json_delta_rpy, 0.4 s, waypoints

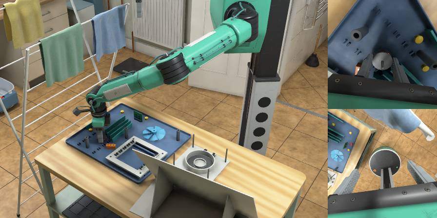R 500 -39 1297, 0 0 -100, 0 -100 0, 110. L 681 376 888, 0 0 -100, -6 -100 0, 43. Base. Camera 503 1781 2018, -5 -82 -58, -100 6 1

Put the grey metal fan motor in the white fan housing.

{"right": {"position": {"x": -0.1, "y": 0.1, "z": 0.0}, "rotation": {"roll": 0.1, "pitch": -0.1, "yaw": 0.0}}, "left": {"position": {"x": 0.4, "y": 0.3, "z": 25.9}, "grip": 0.31}}
